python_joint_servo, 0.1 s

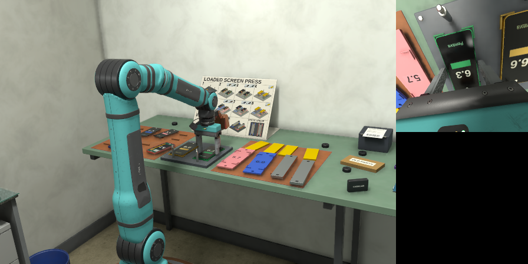R joints 18 -5 121 0 64 1, 547 -157 30, 0 0 -100, 33 94 0, 74. Base. Camera -1101 -532 683, 92 23 -32, 22 -97 -7
arm.servo_j([0.313, -0.081, 2.106, 0.001, 1.120, 0.020])
arm.gripper.move(0.074)
base.move(0.000, 0.000, 0.000)

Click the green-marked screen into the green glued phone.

arm.servo_j([0.313, -0.084, 2.103, 0.001, 1.126, 0.020])
arm.gripper.move(0.081)
